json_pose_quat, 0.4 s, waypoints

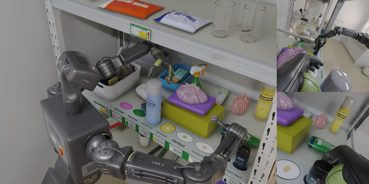R 580 -316 99, -2 27 -96, 97 25 5, 27, tips 16 27 124, 22 69 125, 4 69 125, -13 64 121, -27 66 110. L 521 101 246, -75 -43 -51, -50 87 1, 85, tips 15 3 125, 21 -97 126, 4 -97 126, -13 -96 122, -28 -96 107. Base. Camera -286 -889 1065, 46 67 -58, 82 -57 -1
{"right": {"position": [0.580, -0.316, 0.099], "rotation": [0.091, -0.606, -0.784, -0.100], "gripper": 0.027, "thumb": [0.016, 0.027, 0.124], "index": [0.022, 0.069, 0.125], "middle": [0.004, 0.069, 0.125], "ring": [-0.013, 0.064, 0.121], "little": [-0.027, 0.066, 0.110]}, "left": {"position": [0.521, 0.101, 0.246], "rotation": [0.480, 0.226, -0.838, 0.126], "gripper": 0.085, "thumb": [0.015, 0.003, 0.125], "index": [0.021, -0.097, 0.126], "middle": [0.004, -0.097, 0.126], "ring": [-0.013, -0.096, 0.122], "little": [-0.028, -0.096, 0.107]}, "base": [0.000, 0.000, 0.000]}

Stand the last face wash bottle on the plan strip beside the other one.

{"right": {"position": [0.580, -0.315, 0.090], "rotation": [0.090, -0.605, -0.784, -0.103], "gripper": 0.013, "thumb": [0.018, 0.047, 0.118], "index": [0.021, 0.056, 0.122], "middle": [0.004, 0.063, 0.123], "ring": [-0.013, 0.063, 0.121]}, "left": {"index": [0.021, -0.096, 0.126], "middle": [0.004, -0.096, 0.126], "little": [-0.028, -0.097, 0.106]}}
